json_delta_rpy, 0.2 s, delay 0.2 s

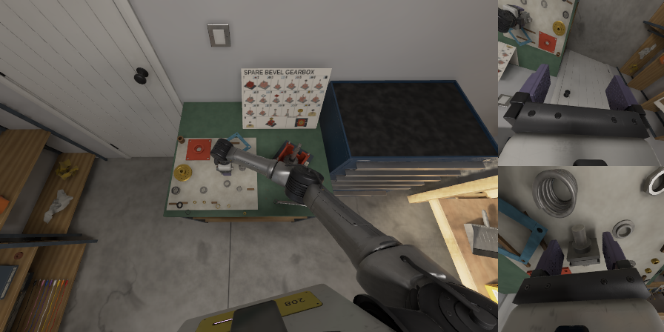R 532 27 872, 0 0 -100, -98 20 0, 65. L 487 395 1433, 0 0 -100, 0 100 0, 94. Base. Head -12 68. Camera 216 -12 1627, 37 -8 -93, -21 -98 0

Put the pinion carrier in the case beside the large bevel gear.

{"right": {"position": {"x": 0.4, "y": -0.7, "z": -0.5}}}
